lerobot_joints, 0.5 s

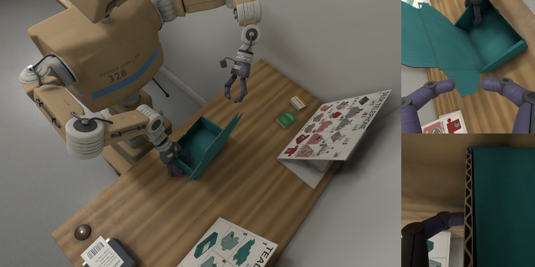R joints 104 12 -116 104 -62 -35 87, 511 -122 853, 64 4 -76, -4 100 2, 4, tips 0 -9 129, 0 12 129. L joints 115 43 -93 94 -55 23 121, 501 145 1058, 30 -63 -72, -72 35 -60, 34, tips 0 25 130, 0 -25 130. Torso joints 428. Base. Camera 694 -359 1755, -24 40 -88, 76 64 8
{"right_j1.pos": 103.6, "right_j2.pos": 12.1, "right_j3.pos": -115.6, "right_j4.pos": 103.7, "right_j5.pos": -62.1, "right_j6.pos": -34.9, "right_j7.pos": 87.5, "right_grip.pos": 3, "right_thumb_x.pos": 0.0, "right_thumb_y.pos": -9.2, "right_thumb_z.pos": 129.0, "right_index_x.pos": 0.0, "right_index_y.pos": 11.7, "right_index_z.pos": 128.8, "left_j1.pos": 114.9, "left_j2.pos": 42.8, "left_j3.pos": -93.0, "left_j4.pos": 93.7, "left_j5.pos": -54.8, "left_j6.pos": 23.2, "left_j7.pos": 120.8, "left_grip.pos": 27, "left_thumb_x.pos": 0.0, "left_thumb_y.pos": 25.4, "left_thumb_z.pos": 130.2, "left_index_x.pos": 0.0, "left_index_y.pos": -24.9, "left_index_z.pos": 130.4, "t1.pos": 427.6, "forward.pos": 0.0, "left.pos": 0.0, "turn_left.pos": 0.0}

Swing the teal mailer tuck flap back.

{"right_j1.pos": 101.9, "right_j2.pos": 11.4, "right_j3.pos": -117.4, "right_j4.pos": 104.2, "right_j5.pos": -61.3, "right_j6.pos": -39.9, "right_j7.pos": 88.7, "right_grip.pos": 0, "right_thumb_x.pos": 0.0, "right_thumb_y.pos": 6.8, "right_thumb_z.pos": 117.8, "right_index_x.pos": 0.0, "right_index_y.pos": -11.7, "right_index_z.pos": 112.3, "left_j1.pos": 107.6, "left_j2.pos": 35.9, "left_j3.pos": -82.4, "left_j4.pos": 71.1, "left_j5.pos": -50.9, "left_j6.pos": 34.9, "left_j7.pos": 142.9, "left_grip.pos": 27, "left_thumb_x.pos": 0.0, "left_thumb_y.pos": 26.2, "left_thumb_z.pos": 130.0, "left_index_x.pos": 0.0, "left_index_y.pos": -25.6, "left_index_z.pos": 129.7, "t1.pos": 426.9, "forward.pos": 0.1, "left.pos": 0.1, "turn_left.pos": 0.0}
